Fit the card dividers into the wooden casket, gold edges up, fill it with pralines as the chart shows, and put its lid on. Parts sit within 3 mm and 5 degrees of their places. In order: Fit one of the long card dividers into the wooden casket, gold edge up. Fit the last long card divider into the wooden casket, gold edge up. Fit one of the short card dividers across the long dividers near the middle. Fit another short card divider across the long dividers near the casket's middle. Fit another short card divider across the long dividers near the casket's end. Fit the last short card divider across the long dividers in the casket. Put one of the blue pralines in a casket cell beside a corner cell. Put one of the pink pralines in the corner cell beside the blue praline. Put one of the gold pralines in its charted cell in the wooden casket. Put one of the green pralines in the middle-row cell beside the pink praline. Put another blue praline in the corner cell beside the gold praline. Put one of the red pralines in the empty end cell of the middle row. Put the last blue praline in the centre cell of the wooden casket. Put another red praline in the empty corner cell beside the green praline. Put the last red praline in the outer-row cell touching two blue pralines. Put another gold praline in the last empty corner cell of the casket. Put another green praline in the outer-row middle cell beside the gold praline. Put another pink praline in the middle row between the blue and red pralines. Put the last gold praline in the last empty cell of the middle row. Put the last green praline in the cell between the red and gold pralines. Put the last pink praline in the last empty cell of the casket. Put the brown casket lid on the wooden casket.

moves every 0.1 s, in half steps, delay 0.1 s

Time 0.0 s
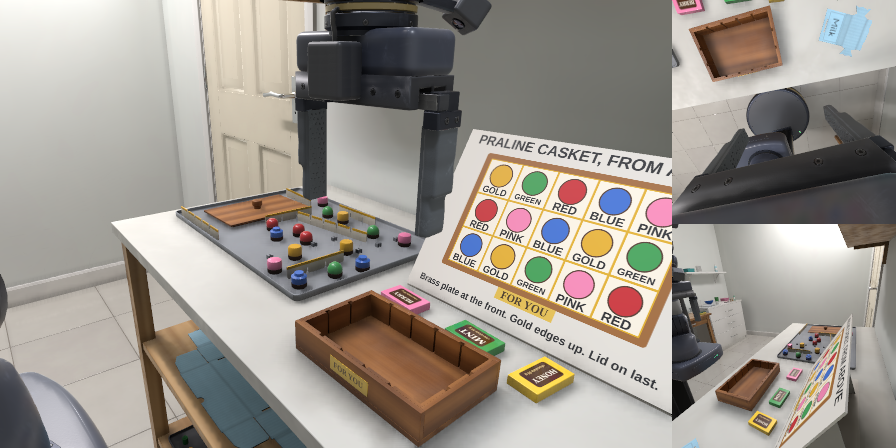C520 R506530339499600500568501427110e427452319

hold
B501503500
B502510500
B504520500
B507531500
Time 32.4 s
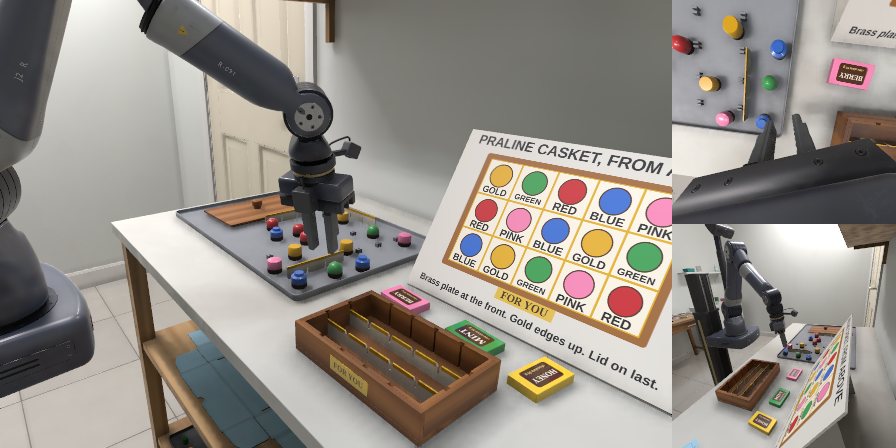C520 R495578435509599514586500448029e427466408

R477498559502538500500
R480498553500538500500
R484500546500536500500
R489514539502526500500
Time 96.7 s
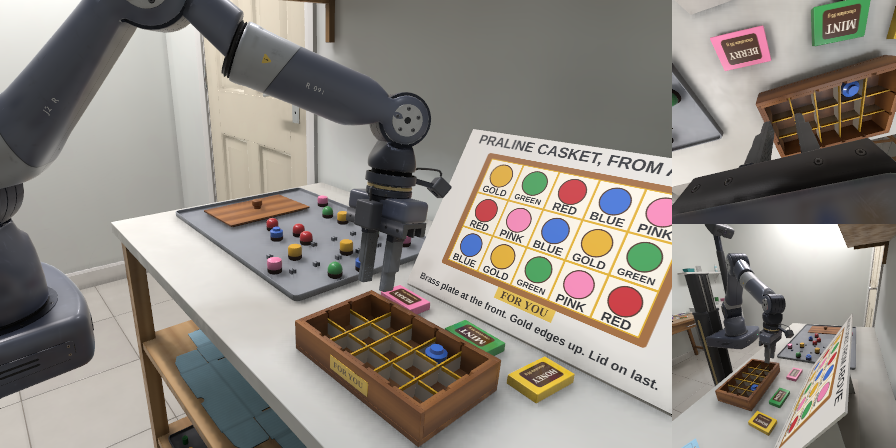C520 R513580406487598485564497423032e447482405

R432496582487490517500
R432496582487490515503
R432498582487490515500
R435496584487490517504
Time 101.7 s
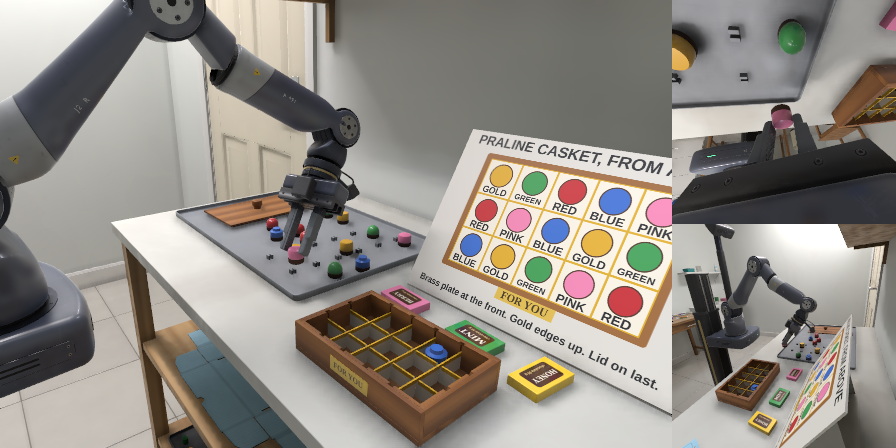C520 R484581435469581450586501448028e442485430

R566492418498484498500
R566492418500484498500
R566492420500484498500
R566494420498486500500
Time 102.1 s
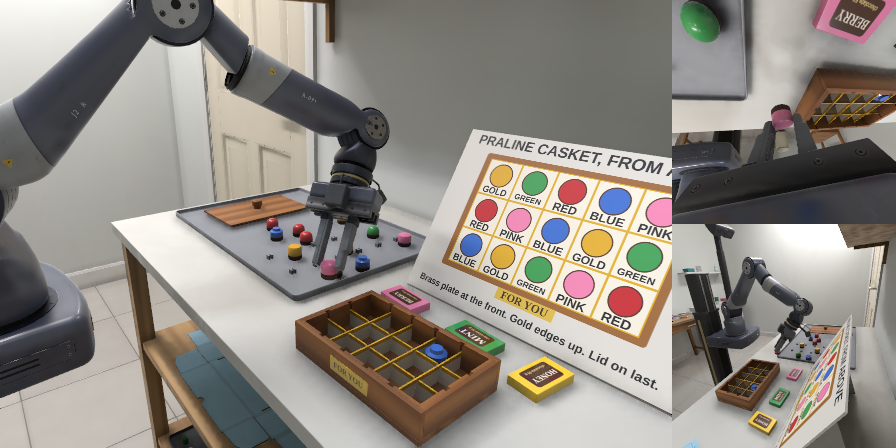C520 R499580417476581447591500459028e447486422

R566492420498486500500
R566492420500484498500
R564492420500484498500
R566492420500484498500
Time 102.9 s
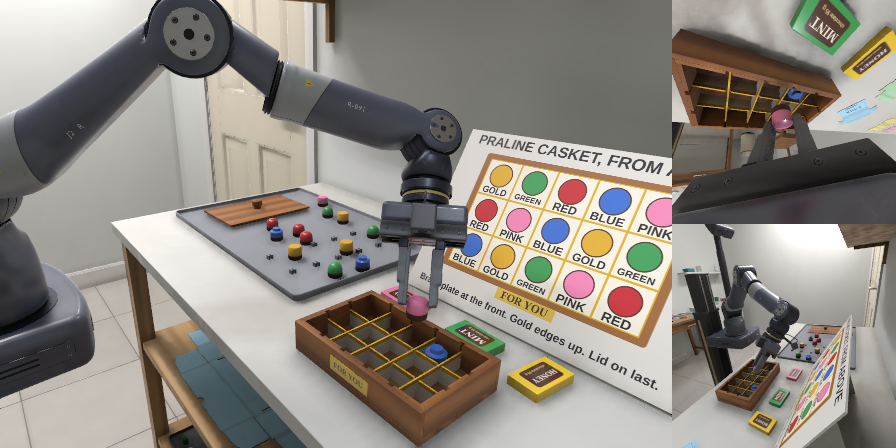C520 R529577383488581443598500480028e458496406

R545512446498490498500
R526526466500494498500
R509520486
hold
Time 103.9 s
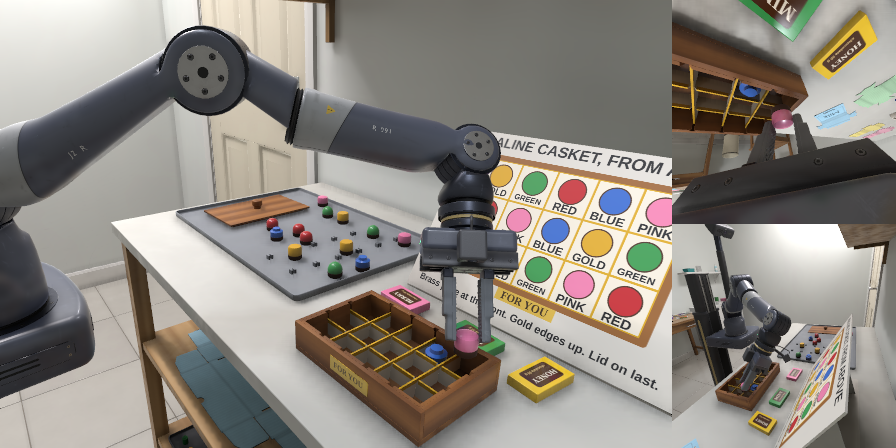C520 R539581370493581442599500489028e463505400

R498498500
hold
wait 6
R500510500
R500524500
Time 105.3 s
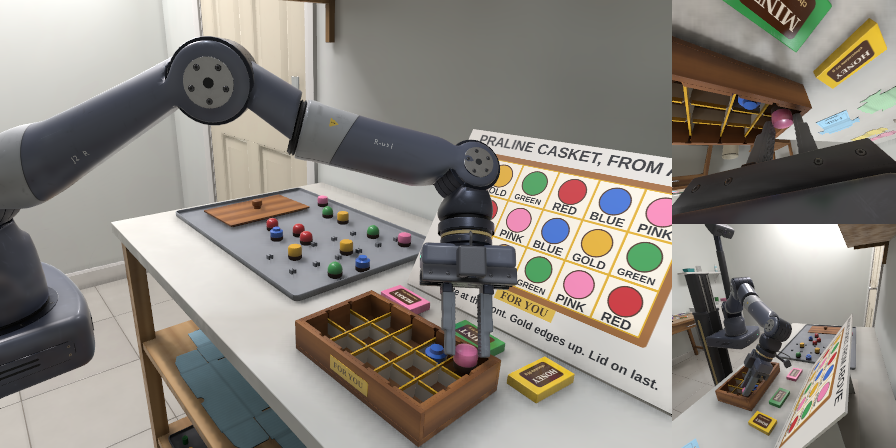C520 R540586370493581442599500489031e465508400

hold
hold
R493470507
R486446521
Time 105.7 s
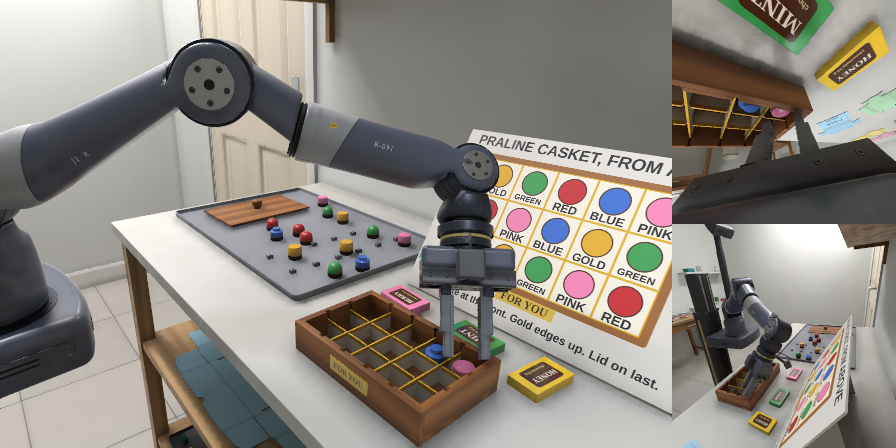C520 R539586370493581442599500489031e465509400

R469454549507506497500
R450482577515514493503
R442494591517516493500
R441498593517514493503
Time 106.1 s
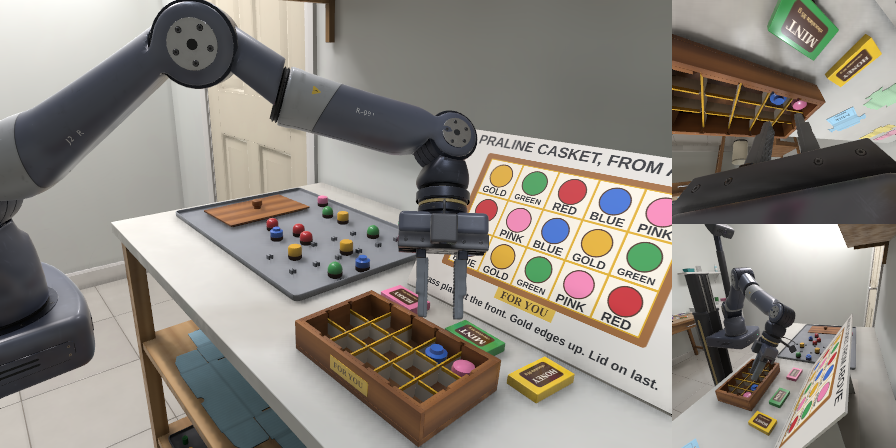C520 R532579383493585448598498482034e459498404

R441500595519514494500
R441498597519516494500
R441496597517516495500
R441496595517514495504
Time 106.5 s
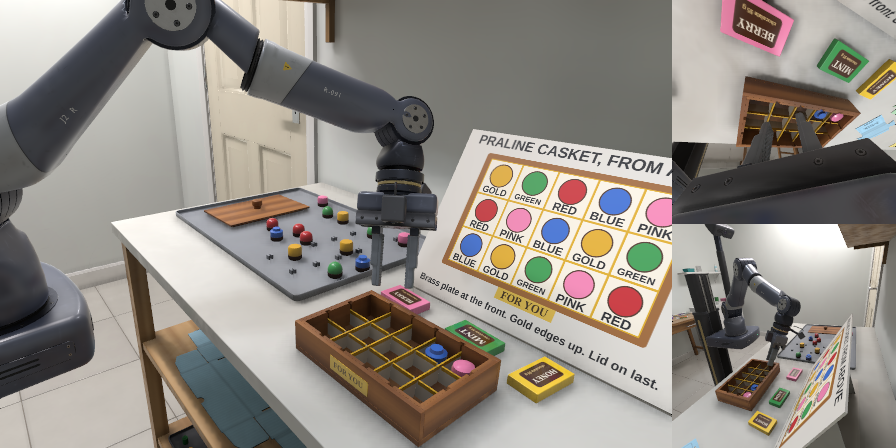C520 R519579404492591460596496471035e451487410

R439498597519514494500
R441498597519514492500
R443498595517514493500
R441496595517514495503
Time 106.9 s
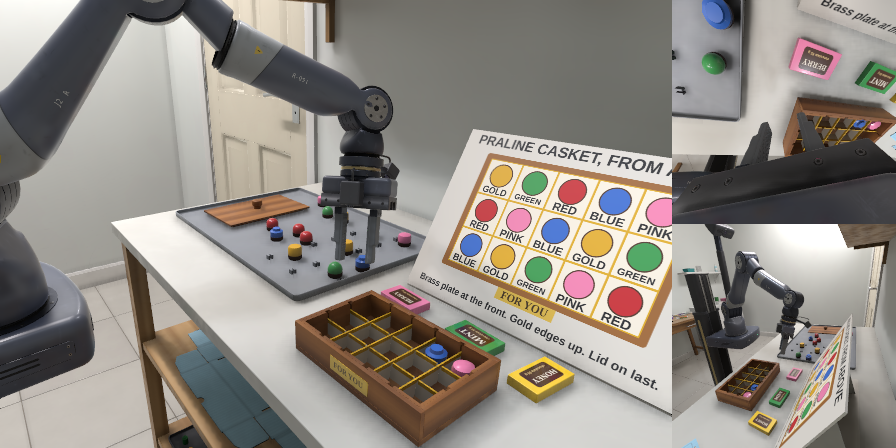C520 R506578425493596473592495461039e442479416

R441496595517514495500
R441496597519516494500
R443496597519516494500
R445496594517514495504
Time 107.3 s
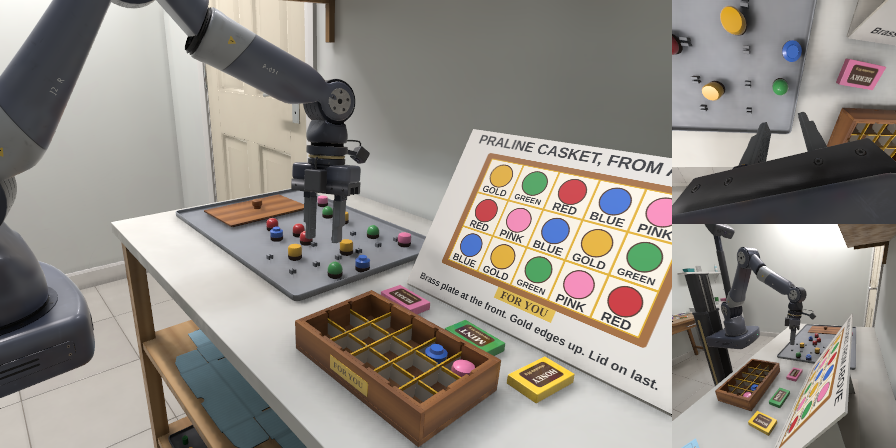C520 R494578446496599486586497450042e434474422

R445496592517514493500
R448500588519514492500
R461514563513510495500
R477528537508504498500
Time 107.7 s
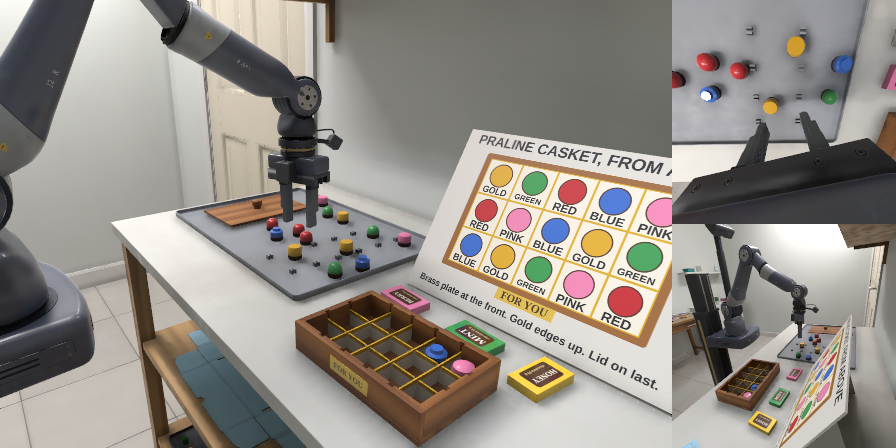C520 R482578465500600498581499441046e426470427

R491522516
hold
hold
hold
hold
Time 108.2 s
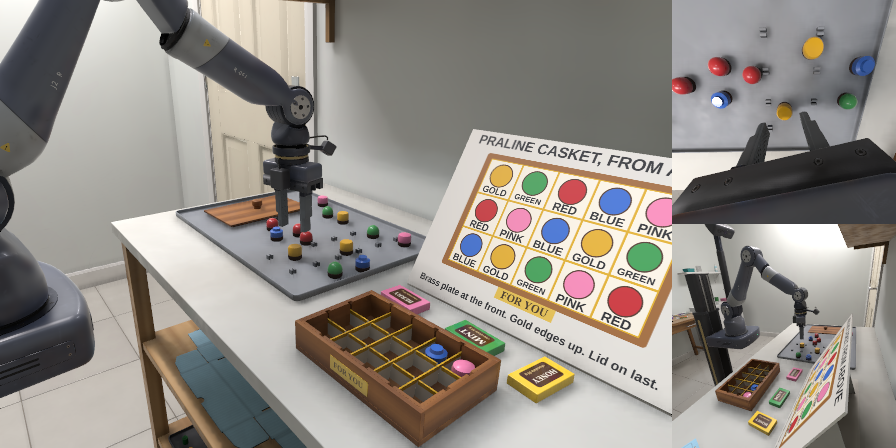C520 R480582468500600500580500440046e426471429

hold
R501500496
hold
hold
hold
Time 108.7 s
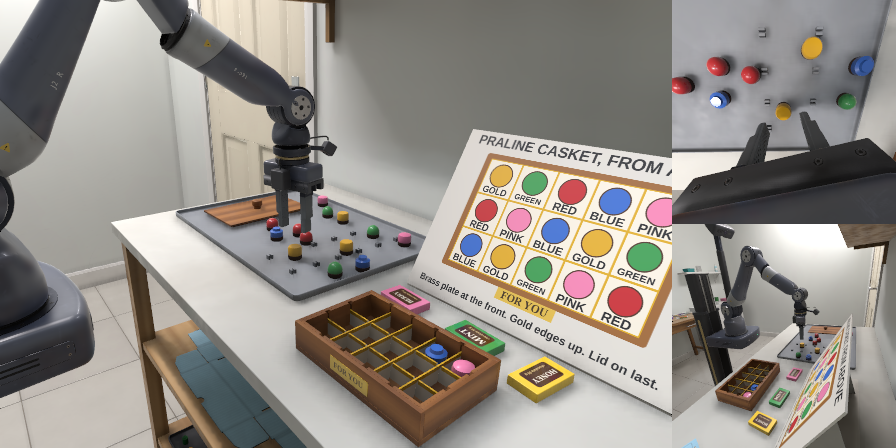C520 R480582468500600500580500440046e426471429

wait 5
R498524498500500500491
R498550498
R500554498
R500540498
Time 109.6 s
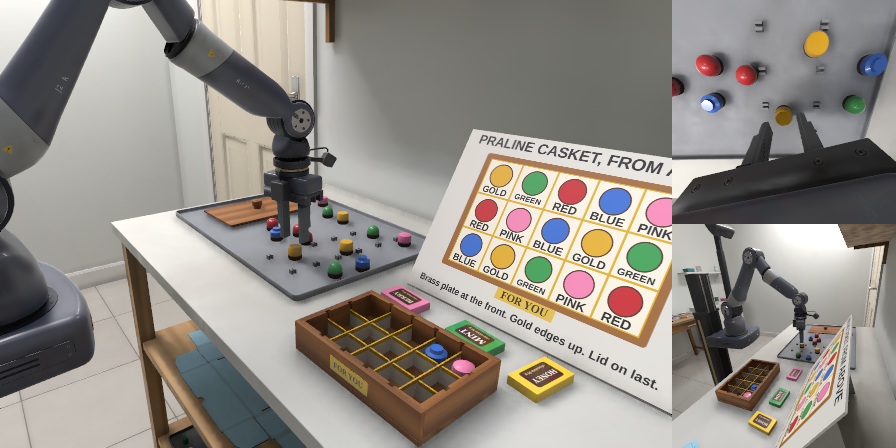C520 R480589468500600500580500440037e428473431

R500522498
hold
hold
R498498498500500500487
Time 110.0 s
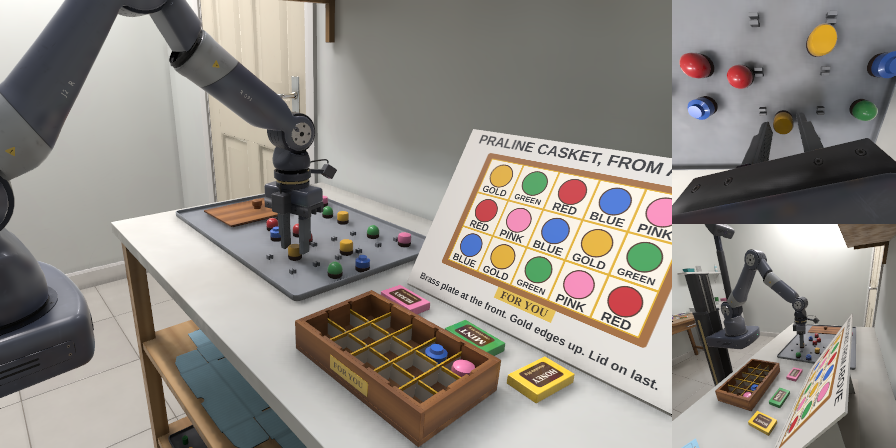C520 R480593468500600500580500440037e431476432

hold
hold
hold
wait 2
R501466494
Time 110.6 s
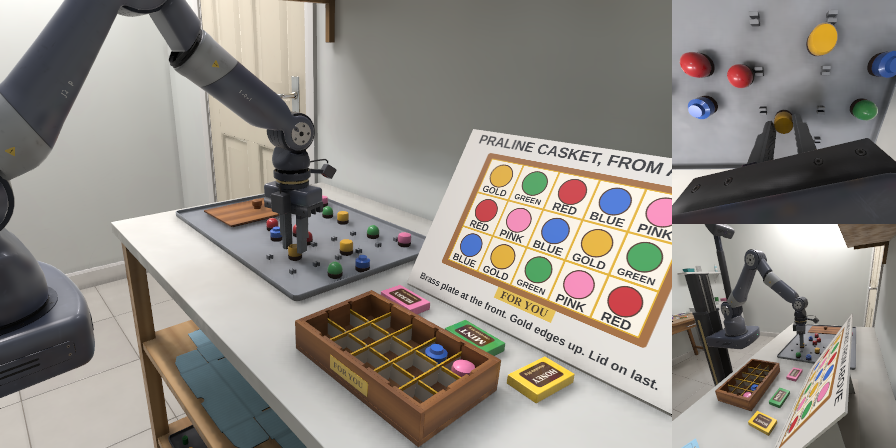C520 R480593468500600500580500440027e430476432

R504438481
R514440446500504500500
R522464416500506500500
R527480399500506500500
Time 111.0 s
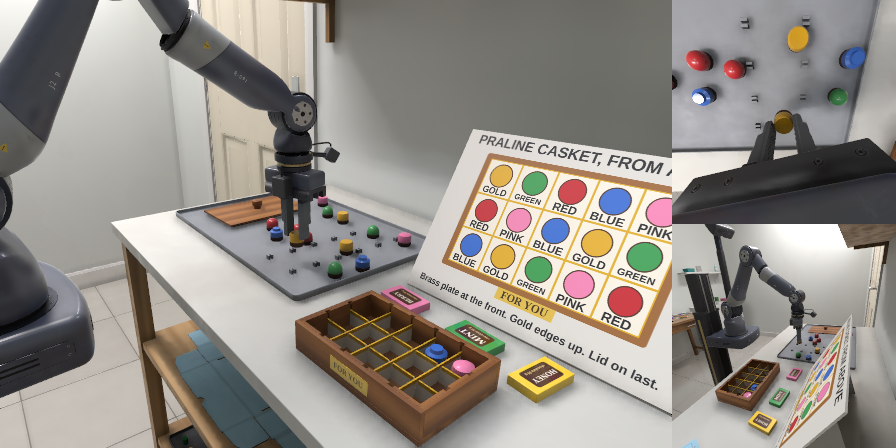C520 R482583460500600500579500439027e427471427

R528488395500506500500
R528490395500506500500
R528490395498506500500
R526492395498506500500
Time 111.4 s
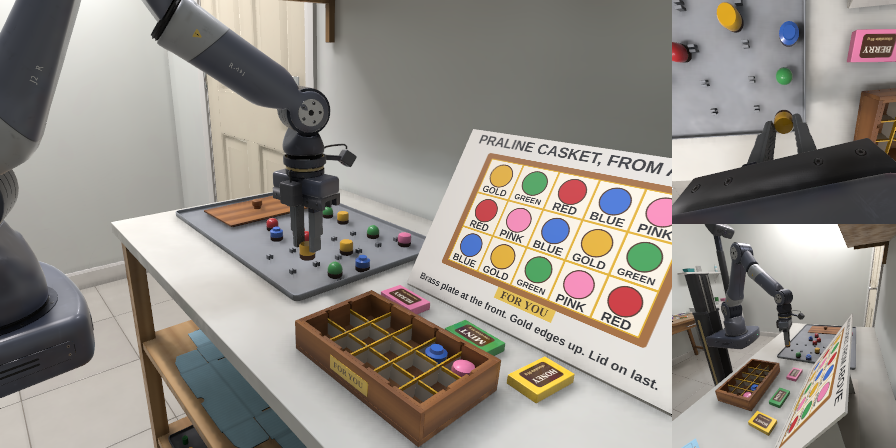C520 R489580438500600501576500435027e428468416

R526492395498506500500
R528490393498506500500
R529490397500506500500
R528492395500506498500
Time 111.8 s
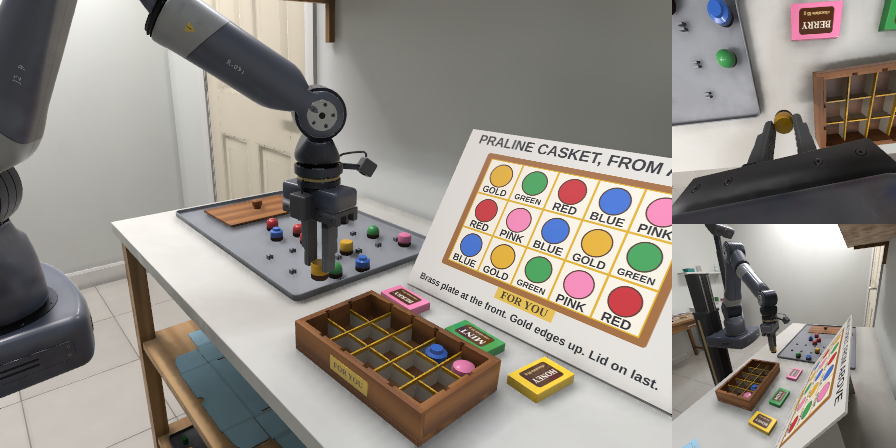C520 R495579415499600500573501432027e430467406

R526492395498506498500
R527492397498506500500
R526494401498506500500
R521510420
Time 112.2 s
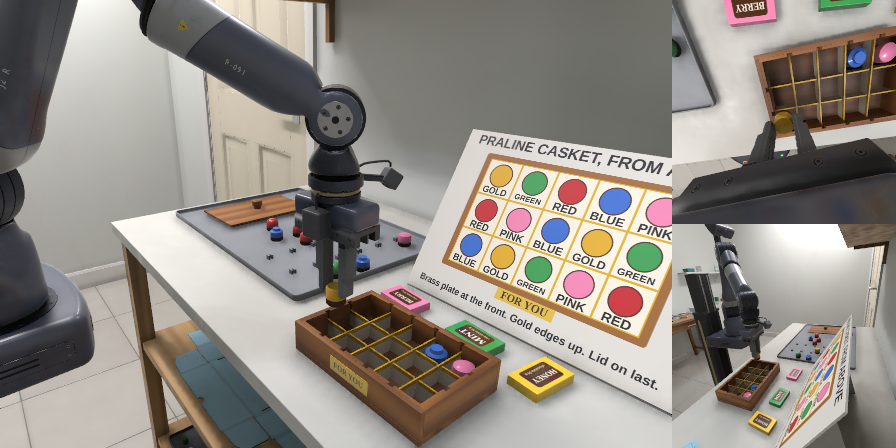C520 R501577392500600500570500429027e432468396

R512526449500504500500
R506522476
hold
hold
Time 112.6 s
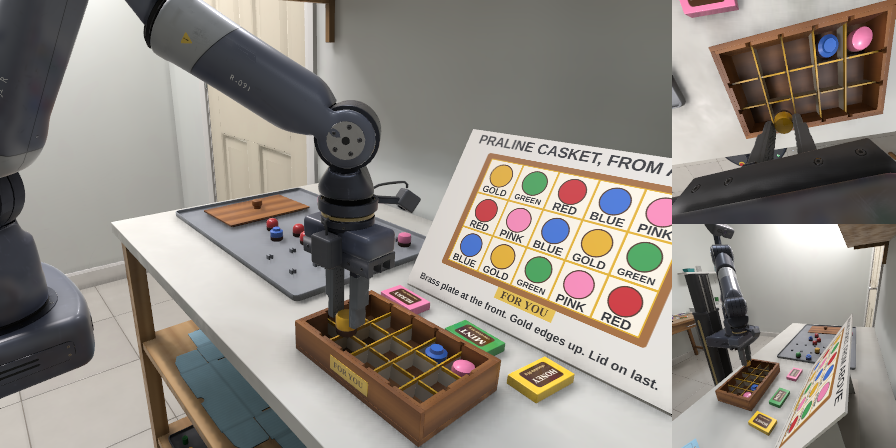C520 R504581383499600500568501427027e437472390

hold
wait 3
R498498502
hold
hold
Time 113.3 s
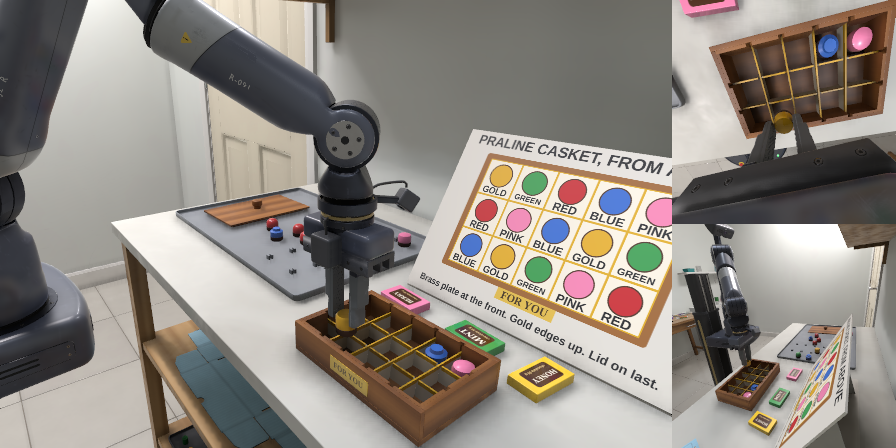C520 R504581383500600500569500427027e436472390

hold
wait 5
R498514500
R498530498
R498532498
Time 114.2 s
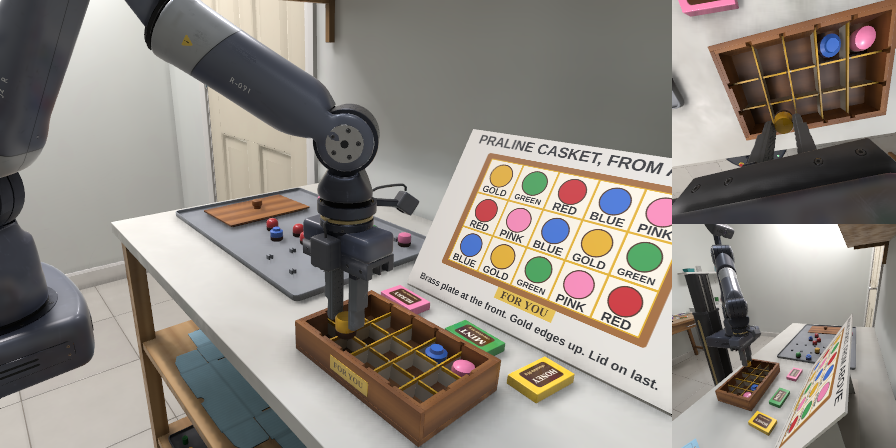C520 R504583383500600500569500427027e437472390

R498528498
R498526500
R498524500500500498503
R498514500
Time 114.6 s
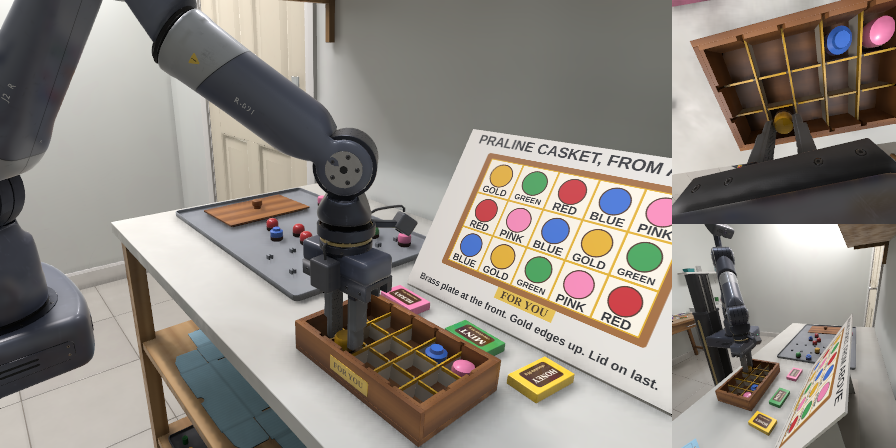C520 R503589383500600500568500427027e440475390

hold
hold
hold
R499470504
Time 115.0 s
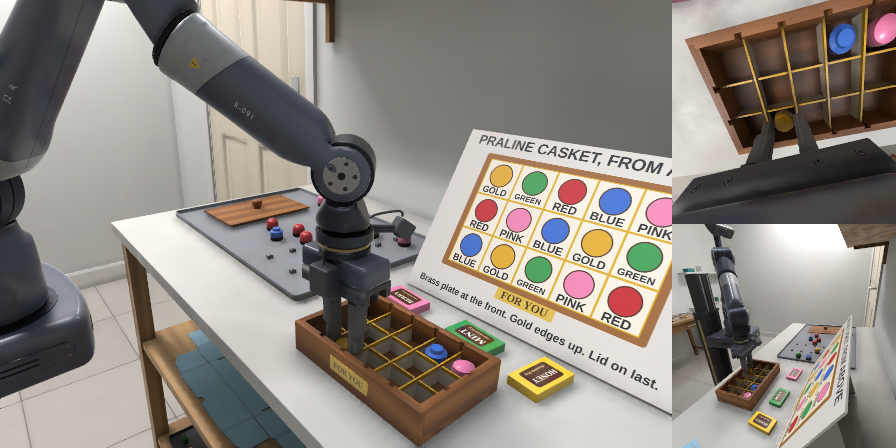C520 R503590383500600500568500427030e441475390

R498444513500502500503
R497448535500510500503
R495468560500520500500
R495484580500526500500
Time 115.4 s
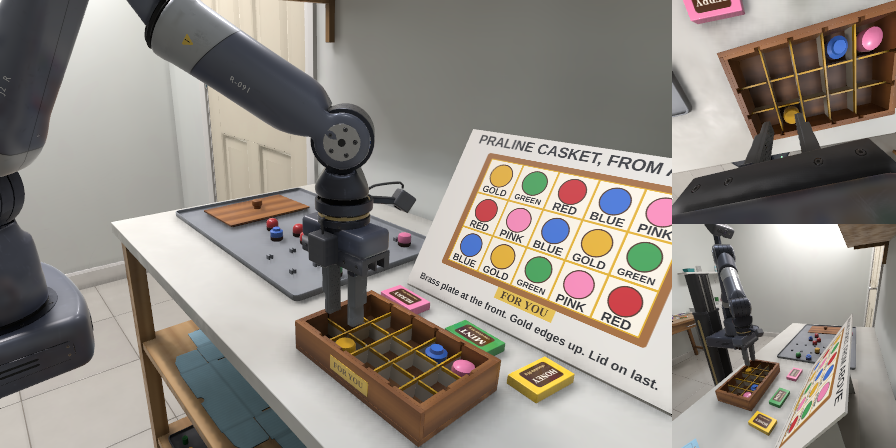C520 R503581389500600500564500424033e436471392

R496494593500528502504
R495496601500530502500
R495498601502532500503
R493498601502532500500
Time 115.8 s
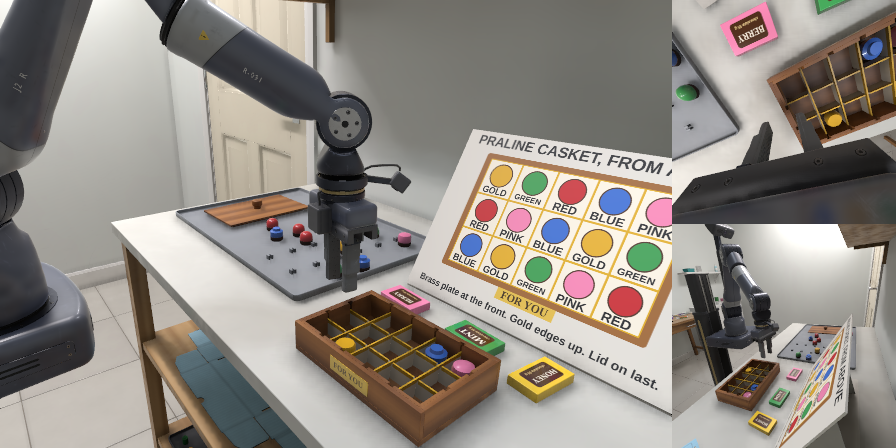C520 R502580409500600499546500411040e435470401

R493496599502530500503
R493496601502530500500
R495496599500532500503
R494498595500532500500
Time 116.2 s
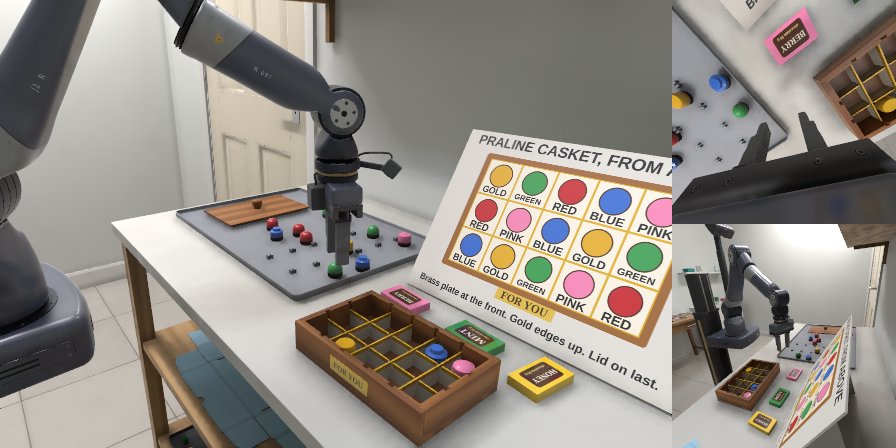C520 R501580431500600500524500403046e435471411

R494500587502530500500
R496514562502520500500
R497528535502508500500
R499522516
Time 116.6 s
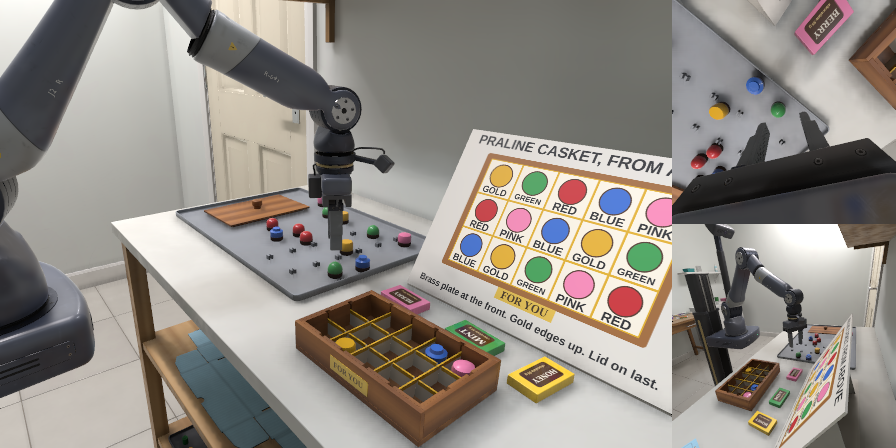C520 R500582447500600499506499400046e436474419

hold
hold
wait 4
R499498496
hold
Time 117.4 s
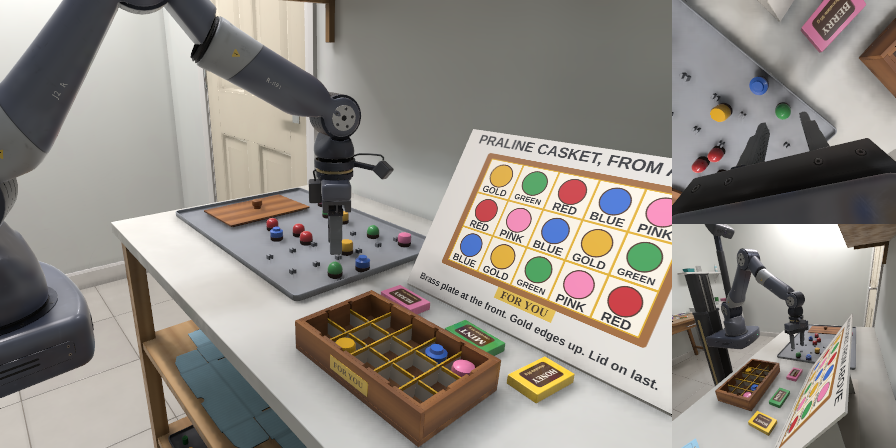C520 R500584448500600500506500400046e437476421

hold
hold
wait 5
R498526502500502500491
R498550502
